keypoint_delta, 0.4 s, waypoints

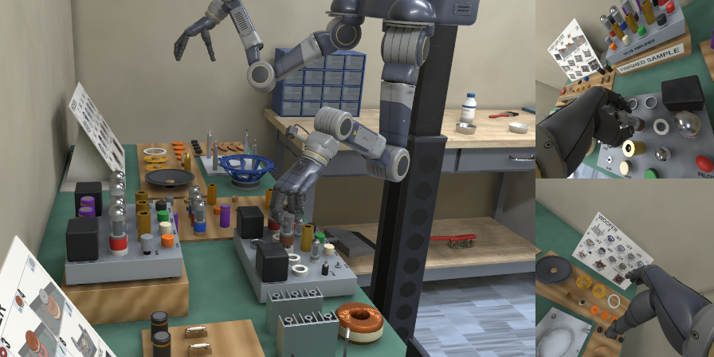R -232 220 1857, 0 100 0, -97 0 -25, 96, tips 15 -12 123, 21 106 124, 4 106 125, -13 107 122, -28 104 102. L 71 474 1108, 1 100 0, 72 -1 69, 22, tips 15 -28 124, 25 -63 125, 5 -65 125, -10 -43 56, -22 -42 51. Base. Camera 595, 2 33 95, 100 -6 0

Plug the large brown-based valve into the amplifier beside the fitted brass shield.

R500500501t500500500 L501523502490500491511500511t504469488i496518493m500515493r500500500l500500500 B500500500
